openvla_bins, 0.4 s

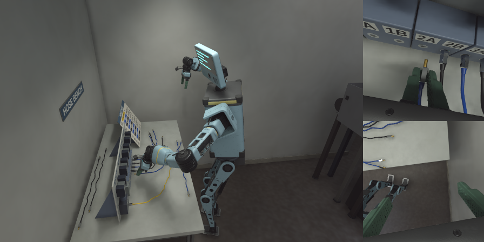R 22 -316 1920, -15 88 45, -24 -47 85, 110. L -287 347 1460, -51 75 42, -10 -54 83, 14. Base. Camera 1085, 1 -87 -49

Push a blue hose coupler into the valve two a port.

128 128 128 128 128 128 255 125 130 126 116 124 124 0 128 128 128
